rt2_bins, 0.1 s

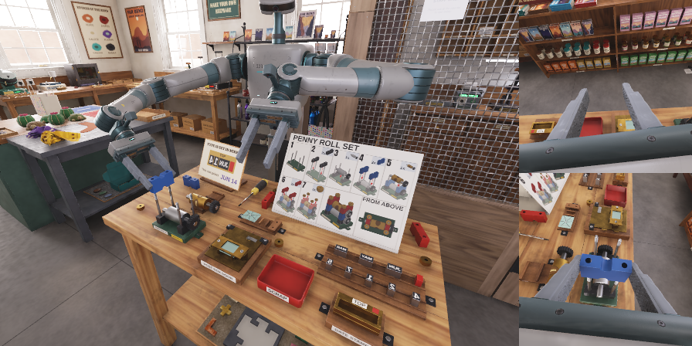R 767 -57 176, 0 75 -66, 100 1 0, 80. L 756 294 318, 82 7 -57, 8 -100 0, 58. Base. Camera 1173 557 538, -76 -46 -46, -51 86 -1

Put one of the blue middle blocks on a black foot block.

0 128 127 124 128 128 128 117 128 128 128 128 128 128 139 128 128 128
